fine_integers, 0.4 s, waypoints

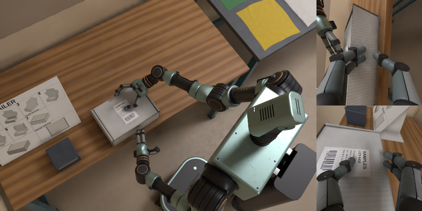R 625 8 907, 36 78 -51, 93 -29 22, 61, tips 0 -39 145, 12 38 147, -12 39 146. L 451 65 853, 58 -71 -40, -45 14 -88, 14, tips 0 16 145, 12 -15 147, -12 -14 147. Base. Camera 160 475 2476, 18 -33 -93, -79 -61 6
62504,796,90688,-18464,-15504,-12465,6054,0,-3946,14533,1152,3776,14671,-1151,3860,14643,45119,6482,85251,-11250,21870,-15672,1376,0,1622,14536,1152,-1486,14656,-1152,-1442,14657,0,0,0

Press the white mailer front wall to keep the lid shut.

62377,687,90220,-18498,-15623,-12443,6387,0,-4287,14560,1151,3795,14687,-1152,3860,14637,45865,6232,85130,-11254,21871,-15670,1396,0,1659,14520,1152,-1437,14673,-1151,-1444,14620,-3,-1,-1
